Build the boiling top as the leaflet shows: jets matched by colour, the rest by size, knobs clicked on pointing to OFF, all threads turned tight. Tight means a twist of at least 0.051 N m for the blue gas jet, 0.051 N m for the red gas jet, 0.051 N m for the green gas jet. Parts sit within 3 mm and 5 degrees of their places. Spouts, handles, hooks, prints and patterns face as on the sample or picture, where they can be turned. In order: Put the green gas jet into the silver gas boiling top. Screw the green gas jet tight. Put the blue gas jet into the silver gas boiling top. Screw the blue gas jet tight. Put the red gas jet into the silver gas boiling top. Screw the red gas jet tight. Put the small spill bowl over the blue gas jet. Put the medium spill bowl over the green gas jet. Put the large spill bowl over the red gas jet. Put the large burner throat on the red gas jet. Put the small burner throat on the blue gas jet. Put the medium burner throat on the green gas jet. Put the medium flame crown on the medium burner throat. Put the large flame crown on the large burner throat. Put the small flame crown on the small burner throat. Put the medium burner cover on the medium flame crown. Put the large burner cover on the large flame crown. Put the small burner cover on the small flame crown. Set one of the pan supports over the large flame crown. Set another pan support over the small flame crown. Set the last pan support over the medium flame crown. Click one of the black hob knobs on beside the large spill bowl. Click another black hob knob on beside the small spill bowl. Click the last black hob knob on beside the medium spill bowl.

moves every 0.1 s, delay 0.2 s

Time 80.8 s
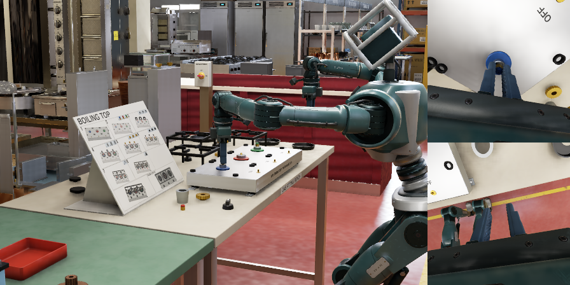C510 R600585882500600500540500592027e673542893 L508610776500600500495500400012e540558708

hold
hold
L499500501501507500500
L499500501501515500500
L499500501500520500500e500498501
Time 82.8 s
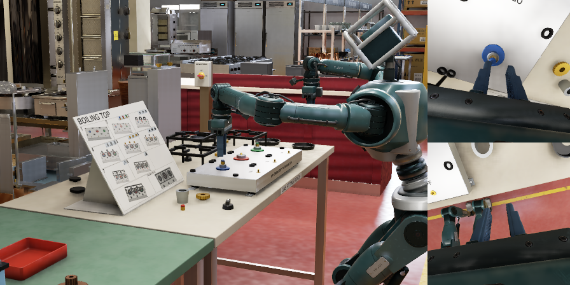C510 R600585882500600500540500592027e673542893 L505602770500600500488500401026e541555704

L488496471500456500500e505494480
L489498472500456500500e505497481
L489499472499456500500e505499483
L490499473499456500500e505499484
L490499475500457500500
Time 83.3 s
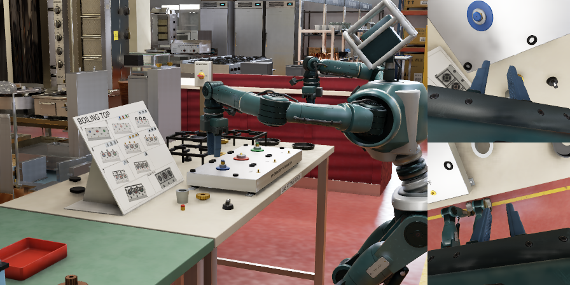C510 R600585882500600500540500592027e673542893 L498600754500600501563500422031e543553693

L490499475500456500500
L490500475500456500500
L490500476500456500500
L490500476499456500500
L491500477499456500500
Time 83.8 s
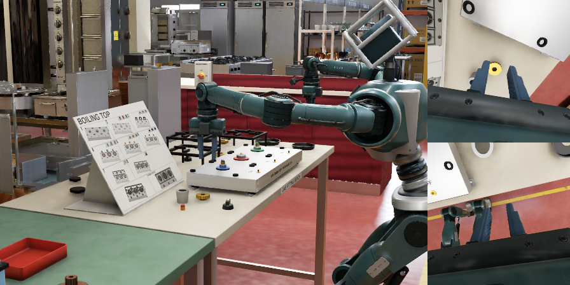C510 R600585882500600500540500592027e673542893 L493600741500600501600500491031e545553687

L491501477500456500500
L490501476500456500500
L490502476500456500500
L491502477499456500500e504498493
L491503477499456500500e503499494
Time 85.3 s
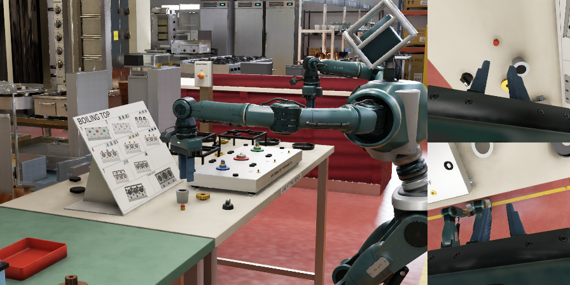C510 R600585882500600500540500592027e673542893 L477611703500600501432500574031e548558678

L497523494500475500500
L499514499500487500500
hold
hold
L500499500500500500500
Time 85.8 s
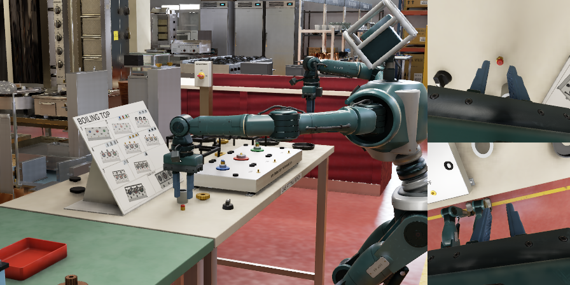C510 R600585882500600500540500592027e673542893 L476620700500600500410500543031e548562678

L500500500500498500500
L499502500500488500500
L499505501500478501500
L499507501500472501500
L499508500500473500500
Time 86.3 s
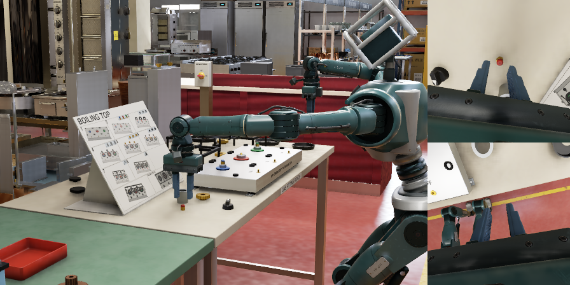C510 R600585882500600500540500592027e673542893 L476621700500600500404500527031e548562679

L500512500500483500500
L500516501
L500515500
L500510500500500500476
hold
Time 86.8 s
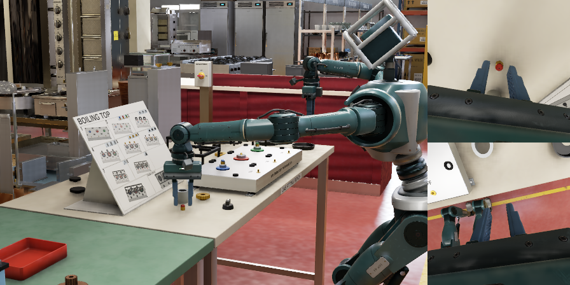C510 R600585882500600500540500592027e673542893 L475628700499600500400499502031e548565679

hold
hold
hold
hold
L500500500
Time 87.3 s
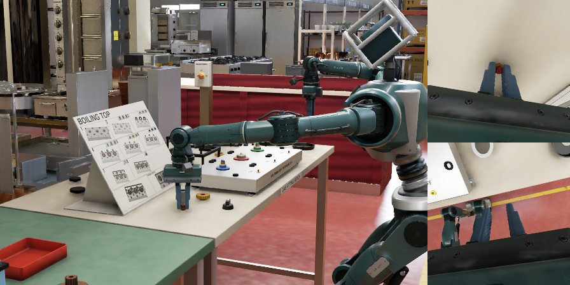C510 R600585882500600500540500592027e673542893 L476629700499600500400499502012e548565679

L500500500500500500495
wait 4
L500486501
L502471504
L505460514e501481498
L510458524e501479499
L514462535500501500500
L518469541
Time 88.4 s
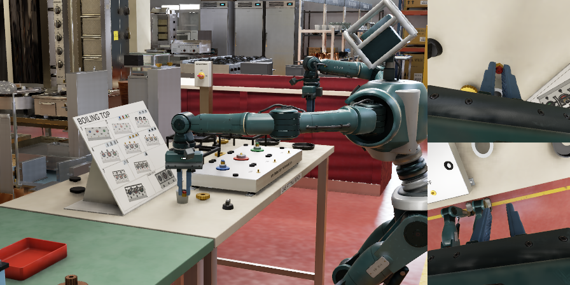C510 R600585882500600500540500592027e673542893 L478614706499600500400499502012e548558678

L519477547
L520483549
L521488551
L521490551501501499500
L521493552
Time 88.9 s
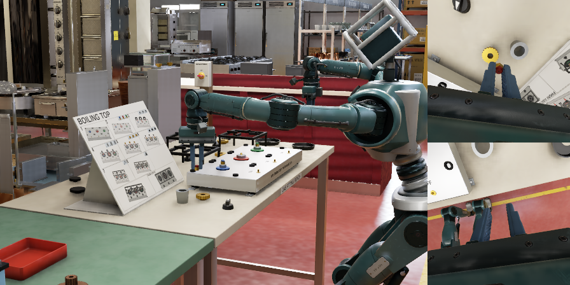C510 R600585882500600500540500592027e673542893 L489602732499600500400499503012e547553682

L521495552
L521498552
L521499552500501500500e493495528
L521500551e493493532
L522499552
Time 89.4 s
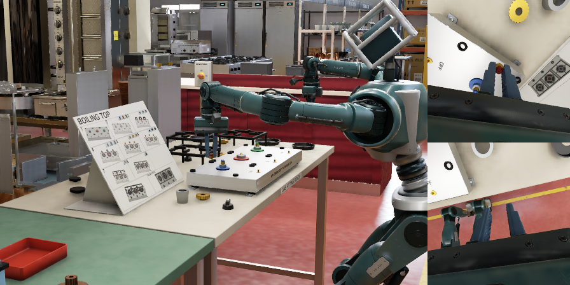C510 R600585882500600500540500592027e673542893 L499600757500600500400500504012e543551695

L522501551
L521501552
L521502552500501500500
L522502552
L522503552
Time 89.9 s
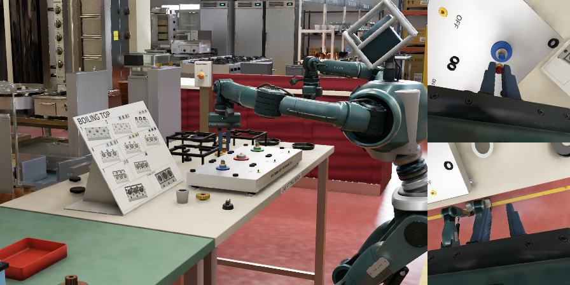C510 R600585882500600500540500592027e673542893 L511600784500600500400500505012e541550715

L521503552
L520505550
L519508546
L515511536
L511512525
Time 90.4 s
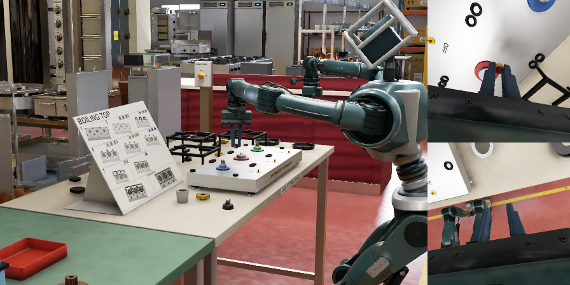C510 R600585882500600500540500592027e673542893 L522603810500600500400500505012e545551739

L505508512
L501503504501501500500
hold
hold
L501500500500499500500
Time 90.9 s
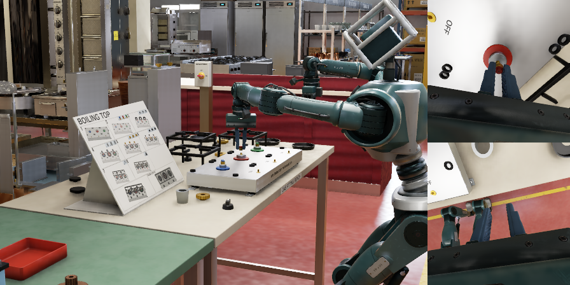C510 R600585882500600500540500592027e673542893 L525606817500600501400500506012e547553745

L502502500500496500500
L502504500500493500500
L501505499500494500500
L501505499
L500504500
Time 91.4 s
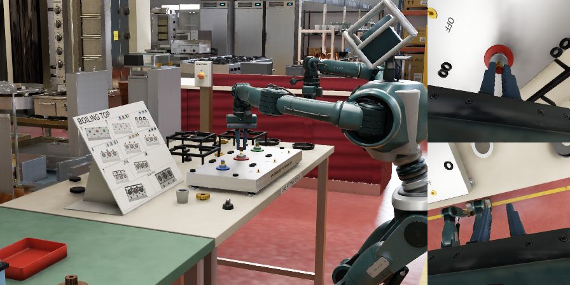C510 R600585882500600500540500592027e673542893 L526607817500600501400500499012e546553744

L500504500
L500504500
L500505500
hold
hold
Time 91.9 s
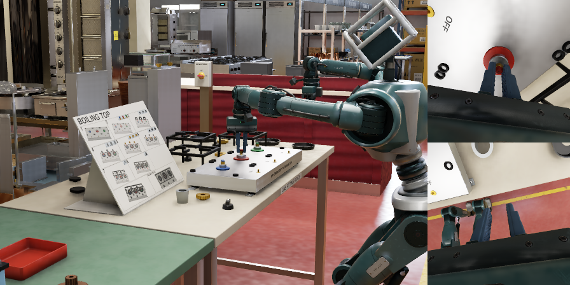C510 R600585882500600500540500592027e673542893 L526610817499600501400499498012e546554744

hold
L500502500500508499500
L500502500500518499500
L500502500500533500500
L500502500500545500500
L500502500500552500500
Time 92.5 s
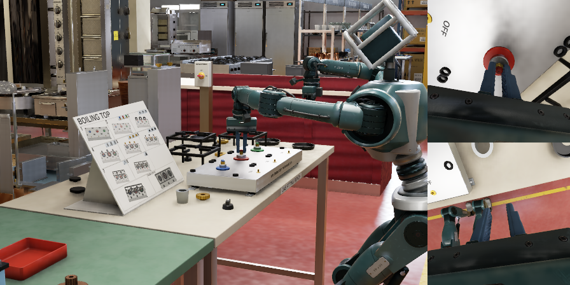C510 R600585882500600500540500592027e673542893 L526610817500600501403500523012e546555744

L500502500500554500500
L500502500500554500500
L500502500500554501500
L500502500501554501500
L500502500501554500500
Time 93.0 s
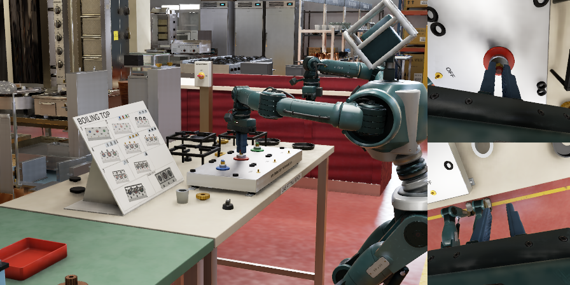C510 R600585882500600500540500592027e673542893 L526610817500600501453500588012e546556744

L500502500500554500500
L500502500500554500500
L500502500500554500500
L500502500500554500500
L500502500500554500500
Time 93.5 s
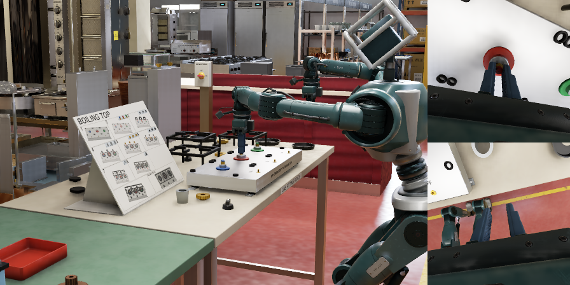C510 R600585882500600500540500592027e673542893 L526610817500600501546499589012e546556744

L500502501501554500500
L500502501501554500500
L500502501501554500500
L500502501500554500500
L500502501500554501500
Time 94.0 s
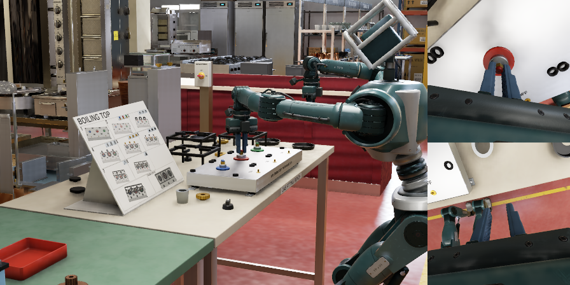C510 R600585882500600500540500592027e673542893 L526610817500600501599500513012e546557744

L500502501501554500500
L501502501501554500500
L501502501500554500500
L501501501500554500500
L501501500500554500500
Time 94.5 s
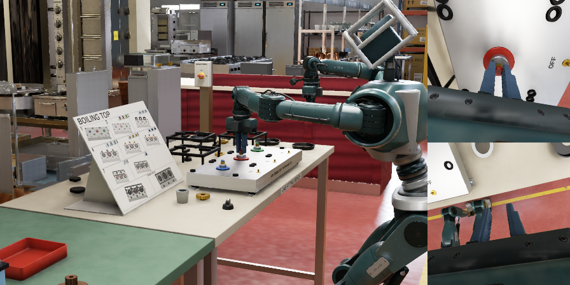C510 R600585882500600500540500592027e673542893 L526610817500600501568501426012e546558744

L501501500500554500500
L501501500500554500500
L501501500500554500500
L501501500500554500500
L501501500500554500500
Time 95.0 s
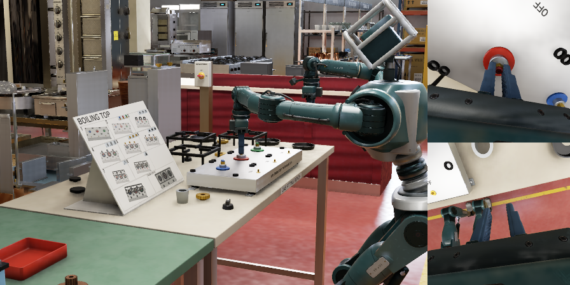C510 R600585882500600500540500592027e673542893 L526610817500600501478501402012e546558744

L501501500500554500500
L501501500500551500500
L501501500500533500500
hold
hold
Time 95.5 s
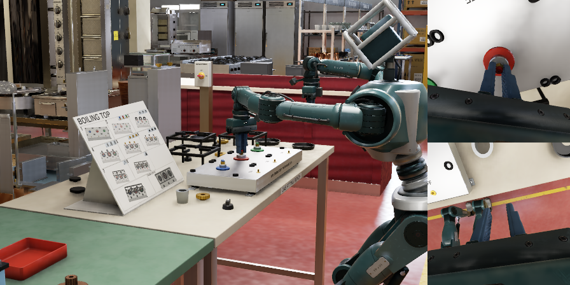C510 R600585882500600500540500592027e673542893 L526610817500600501409500459012e546559744

hold
L501501500500500500511
hold
hold
hold
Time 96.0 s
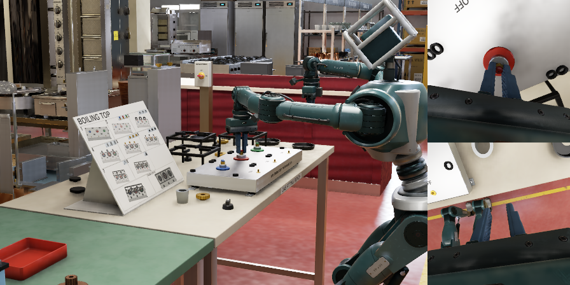C510 R600585882500600500540500592027e673542893 L526610817500600501407500463021e546559744

L499500500500488500500
L499500500500467500500
L500500500500451500500
L500500500500445500500
L500500500500445499500
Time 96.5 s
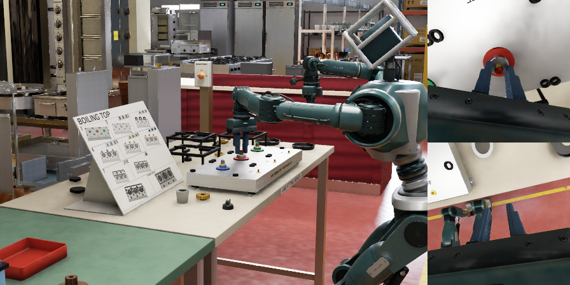C510 R600585882500600500540500592027e673542893 L526610817500600501429500429023e546559744

L500499500500444499500
L500499500500445500500
L500500500500445500500
L500500500500444500500
L500500500500444500500
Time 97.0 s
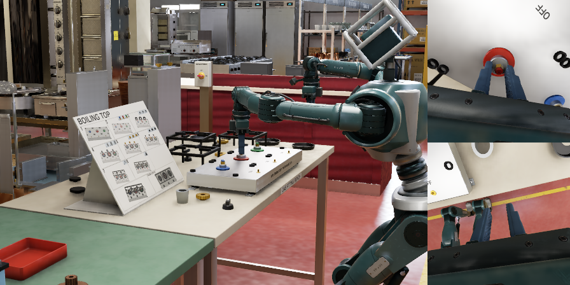C510 R600585882500600500540500592027e673542893 L526610817500600501521501402023e546558744

L500500500500445500500
L500500500500445499500
L500500499500445499500
L500500500500445500500
L500500500500444500500
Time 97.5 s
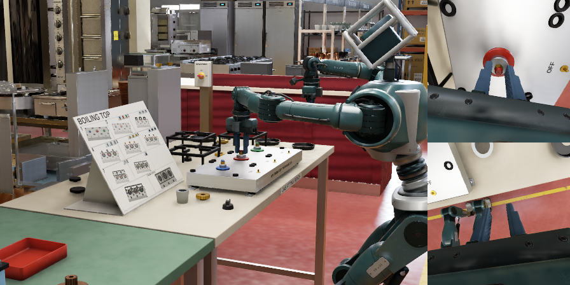C510 R600585882500600500540500592027e673542893 L526610817500600501594500465023e546558744

L500500500500444500500
L500500500500445500500
L500500500500445499500e500495502
L500500500500445499500
L500500500500444500500
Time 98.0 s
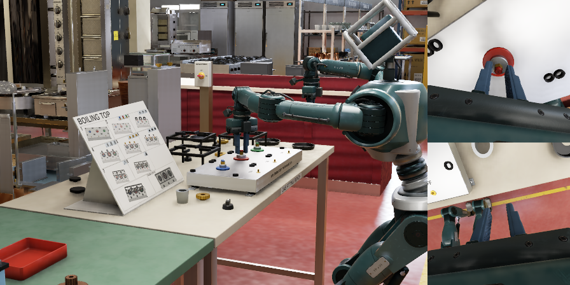C510 R600585882500600500540500592027e673542893 L526610817500600501580499560023e546557744

L500501500499445500500
L500500500500445499500
L500500500500445499500
L500500500500445500500
L500500500500445500500
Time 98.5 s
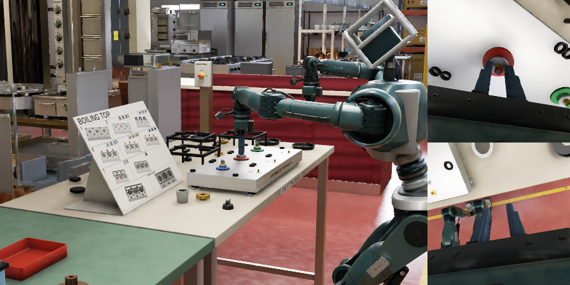C510 R600585882500600500540500592027e673542893 L526610817500600501492499600023e546556744

L500500500500444500500
L500500500500455499500
L500500500500476499500
L500500500500491500500
hold
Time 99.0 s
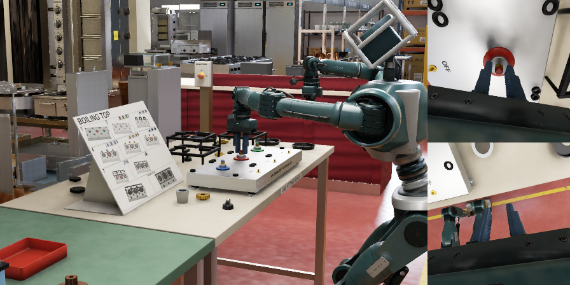C510 R600585882500600500540500592027e673542893 L526610817500600501423499563023e546555744

hold
hold
L500500500500501500486
hold
hold
hold
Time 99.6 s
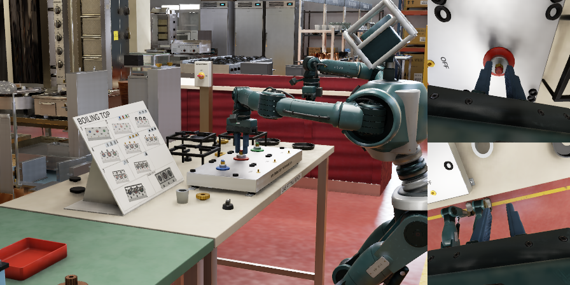C510 R600585882500600500540500592027e673542893 L526610817500600501422499562013e546555744

hold
L500500500500500500496
L500500500500504500500
L500500500500511500500
L500501500500524500500
L500501500500540500500
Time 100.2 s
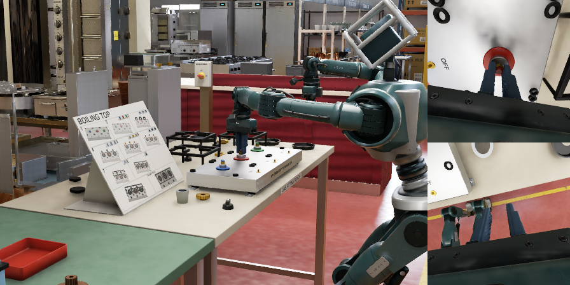C510 R600585882500600500540500592027e673542893 L526610817500600501426499568012e546555744

L500501500500550500500
L500501500500554501500
L500501500500554501500
L500501500500554500500
L500501500500554500500
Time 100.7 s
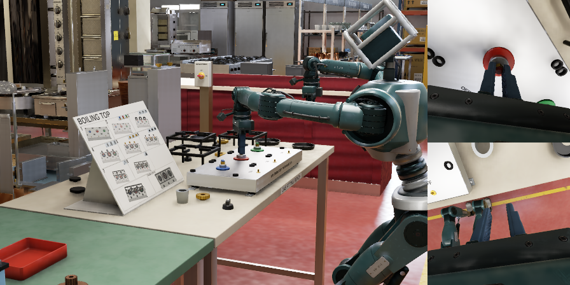C510 R600585882500600500540500592027e673542893 L526610817500600501502499600012e546556744

L500501500500554500500
L500500500500554500500
L500500500501554501500
L500500501501554501500
L500500501500554500500
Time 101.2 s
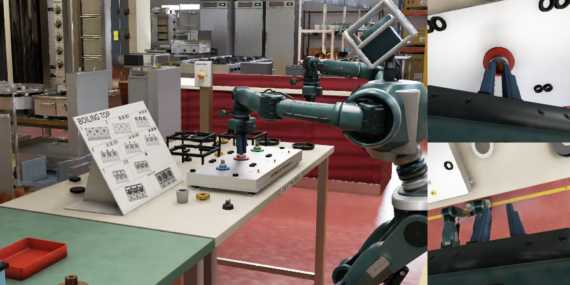C510 R600585882500600500540500592027e673542893 L526610817500600501589500545012e546557744

L500500501500555500500
L500500501500555500500
L500500501501554500500
L500500501501554500500
L501500501501554500500
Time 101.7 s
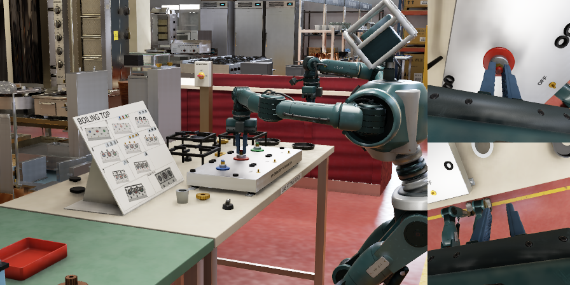C510 R600585882500600500540500592027e673542893 L526610817500600501592500460012e546558744

L501500501500554500500
L501500500500555500500
L501500500501555500500
L501500500501555500500
L501500500500554501500
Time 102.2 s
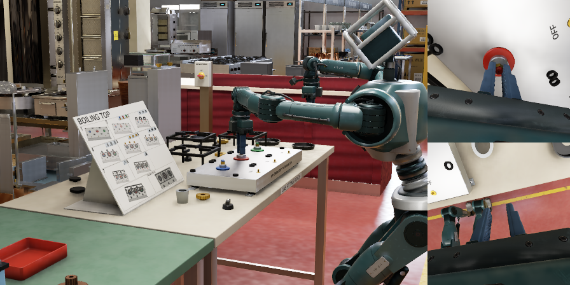C510 R600585882500600500540500592027e673542893 L526610817500600501517501402012e546558744

L501500500500554501500
L501500500500554500500
L501500500500554500500
L501500500500554500500
L501500500500543500500
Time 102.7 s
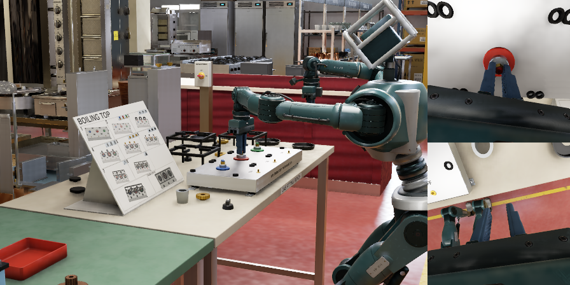C510 R600585882500600500540500592027e673542893 L526610817500600501428501430012e546559744

L501500500500522500500
hold
hold
L500500500500500500510
hold
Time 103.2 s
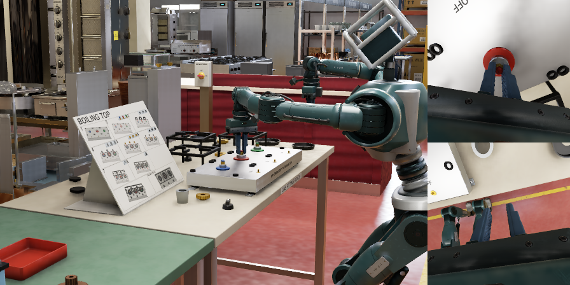C510 R600585882500600500540500592027e673542893 L526610817500600501407500463012e546559744

hold
L500500499
L500500499500496500500
L500500500500477500500
L500500500500457500500
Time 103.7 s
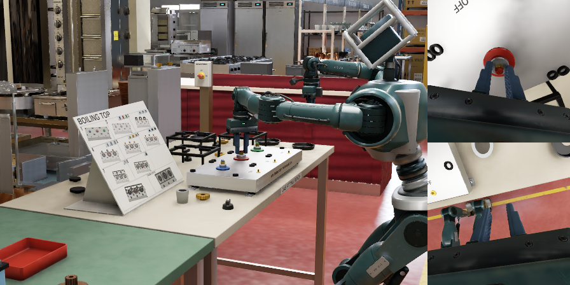C510 R600585882500600500540500592027e673542893 L526610817500600501408500462022e546559744

L500500500500447499500
L500499500500445499500
L500500500500444499500
L500500500499445500500
L500500500499445500500
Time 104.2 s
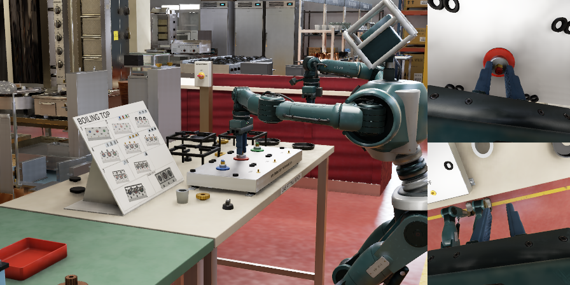C510 R600585882500600500540500592027e673542893 L526610817500600501472501404022e546559744

L500500500500444500500
L500500500500444500500
L500500500500445500500
L500500500500445500500
L500500500500445500500
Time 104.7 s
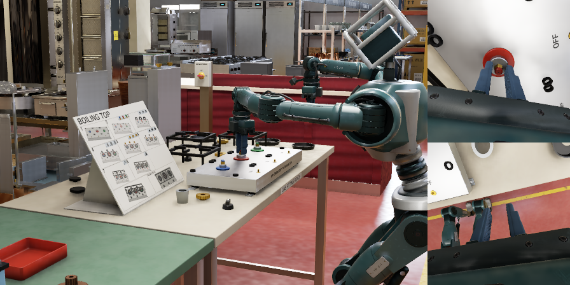C510 R600585882500600500540500592027e673542893 L526610817500600501565501424022e546558744

L500500500500445500500
L500500500500444500500
L500500500500445500500
L499500500500445499500
L500500500500444499500
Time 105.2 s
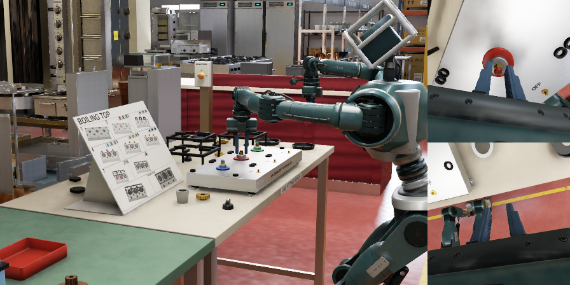C510 R600585882500600500540500592027e673542893 L526610817500600501599500514022e546558744

L500500500500444500500
L500500500500445500500e500496499
L500500500500445500500
L500500500500445500500
L500500500500445500500
